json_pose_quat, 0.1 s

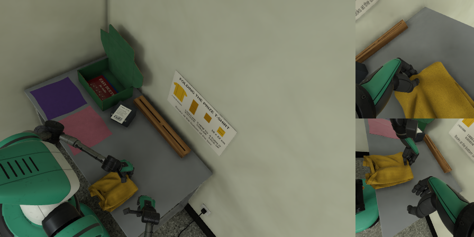R 340 -195 112, -18 4 -98, 71 70 -10, 39, tips 15 20 124, 21 74 126, 4 74 126, -13 75 122, -28 76 110. L 401 -4 43, -14 -13 -98, -99 5 14, 0, tips 17 -45 122, 22 -59 126, 4 -56 125, -13 -52 122, -28 -54 110. Base. Camera 20 -428 1534, 48 30 -82, 74 -65 19
{"right": {"position": [0.340, -0.195, 0.112], "rotation": [0.092, -0.387, -0.917, 0.016], "gripper": 0.039, "thumb": [0.015, 0.020, 0.124], "index": [0.021, 0.074, 0.126], "middle": [0.004, 0.074, 0.126], "ring": [-0.013, 0.075, 0.122], "little": [-0.028, 0.076, 0.110]}, "left": {"position": [0.401, -0.004, 0.043], "rotation": [0.096, 0.689, -0.719, -0.003], "gripper": 0.000, "thumb": [0.017, -0.045, 0.122], "index": [0.022, -0.059, 0.126], "middle": [0.004, -0.056, 0.125], "ring": [-0.013, -0.052, 0.122], "little": [-0.028, -0.054, 0.110]}, "base": [0.000, 0.000, 0.000]}

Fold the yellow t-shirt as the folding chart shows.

{"right": {"gripper": 0.040, "middle": [0.004, 0.074, 0.125], "little": [-0.028, 0.076, 0.109]}, "left": {"position": [0.405, -0.005, 0.061], "rotation": [0.090, 0.689, -0.720, 0.002], "thumb": [0.016, -0.053, 0.119], "index": [0.021, -0.049, 0.123], "middle": [0.004, -0.053, 0.124], "ring": [-0.013, -0.050, 0.122], "little": [-0.028, -0.053, 0.110]}, "base": [0.000, 0.000, -0.001]}
